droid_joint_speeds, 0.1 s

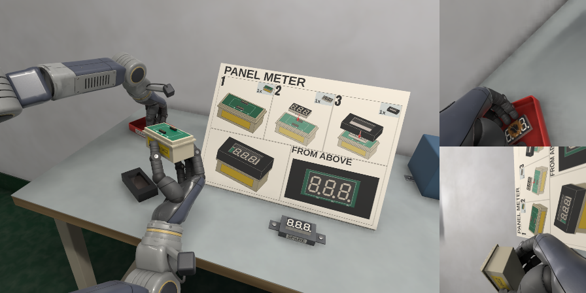R joints -78 54 110 60 86 -75 -25, 497 163 189, 5 67 74, 100 -3 -3, 36, tips 15 21 124, 21 72 125, 4 72 125, -12 72 121, -28 68 109. L joints 40 71 -63 31 44 -54 17, 673 503 22, -8 4 -100, -89 -45 5, 36, tips 15 -21 124, 22 -72 125, 4 -71 125, -13 -73 121, -28 -74 109. Torso joints 534. Base. Camera 265 -189 442, 61 60 -52, 72 -69 6

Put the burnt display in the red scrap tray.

[0.01, -0.01, 0.01, -0.03, 0.01, -0.01, -0.02, 0.78, 0.000, 0.000, 0.000, 0.000, 0.000, 0.000, 0.000, 0.000, 0.000, 0.000, 0.000, 0.000, 0.000, 0.000, 0.000, 0.09, 0.11, -0.17, 0.17, 0.14, -0.14, 0.09, 0.63, -0.001, -0.011, 0.002, 0.000, 0.000, 0.000, 0.000, 0.000, 0.000, 0.000, 0.000, 0.000, 0.000, 0.000, 0.000, 0.009, 0.000, 0.000, 0.00]
